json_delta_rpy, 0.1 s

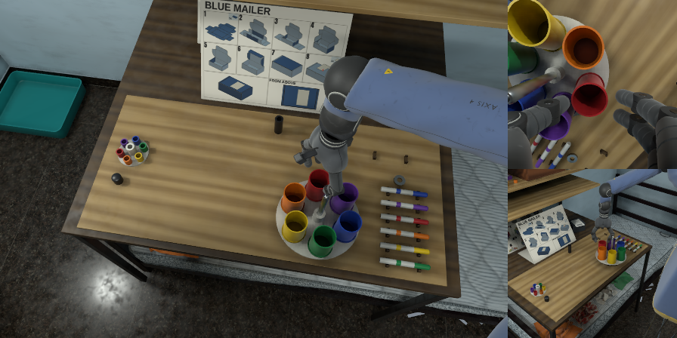R 685 -363 925, 1 0 -100, 94 34 1, 62, tips 0 -43 176, 15 41 178, -15 42 178. Base. Camera 268 -207 1797, 44 1 -90, 0 -100 -1

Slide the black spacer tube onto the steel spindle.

{"arm": {"position": {"x": 19.3, "y": 8.2, "z": 7.8}, "rotation": {"roll": -0.2, "pitch": -0.1, "yaw": 1.8}, "grip": 0.42}}
